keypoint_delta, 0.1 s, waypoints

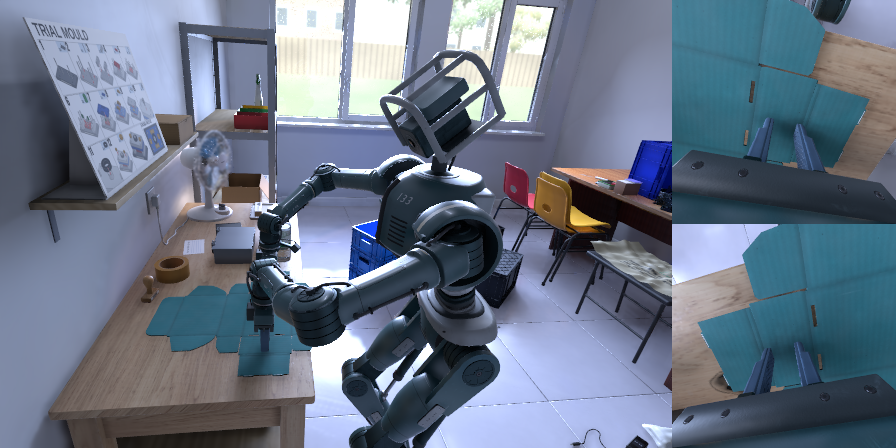R -180 682 1115, 0 100 0, 11 0 -99, 30. L -147 683 816, -1 100 0, 11 0 -99, 30. Base. Camera 703, 2 38 92, 100 -6 0

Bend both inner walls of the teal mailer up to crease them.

R500509500501501495500501504 L498510500 B500500500
